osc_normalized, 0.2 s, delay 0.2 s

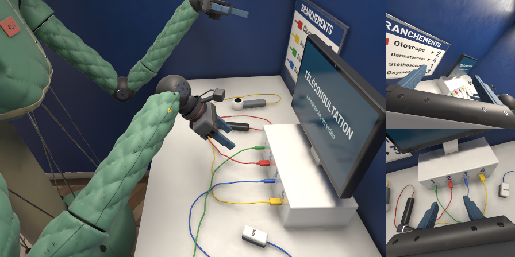R 689 -375 162, 65 -17 -74, -25 -97 0, 60. L 863 24 380, 49 -87 -7, -81 -48 33, 110. Camera 483 -871 635, 16 76 -63, 97 -25 -6

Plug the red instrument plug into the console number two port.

done
